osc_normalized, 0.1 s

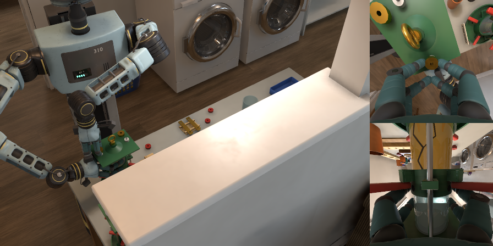R 415 -36 155, -15 97 -21, -99 -15 0, 68, tips 19 -42 131, 19 43 131, -19 38 131, -19 -38 131. L 417 -101 243, 0 0 -100, 96 -30 0, 19, tips 19 18 130, 19 -17 130, -19 -6 126, -19 6 126. Base. Camera 1429 -202 1343, -64 29 -71, 42 91 -2

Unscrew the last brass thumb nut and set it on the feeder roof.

[0.000, 0.000, 0.000, 0.000, 0.000, 0.000, 0.05, 0.000, 0.000, 0.000, 0.000, 0.000, 0.000, 0.000, 0.000, 0.000, 0.000, 0.000, 0.000, 0.022, 0.008, 0.000, -0.004, 0.001, 0.340, 0.93, 0.000, 0.000, 0.000, 0.000, 0.000, 0.000, 0.000, 0.000, 0.000, 0.000, 0.000, 0.000, 0.000, 0.000, 0.000]
